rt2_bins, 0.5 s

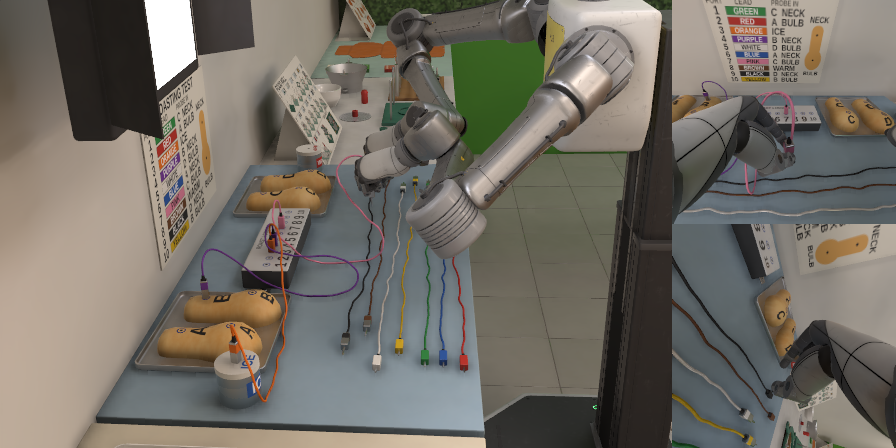R 493 -236 107, 0 -67 -74, 100 0 0, 13, tips 15 30 134, 16 71 135, 7 47 80, -11 44 71. L 504 15 152, 15 -56 -82, -97 -24 0, 2, tips 16 -37 134, 17 -62 135, 7 -48 67, -11 -46 60. Base. Camera 366 1643 801, 12 -90 -41, -99 -11 -5

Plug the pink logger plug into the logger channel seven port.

0 128 127 128 128 128 128 225 128 128 128 128 128 128 128 128 128 128 128 128 128 127 128 129 128 128 255 128 128 128 128 128 128 128 128 128 128 128 128 126 18 128
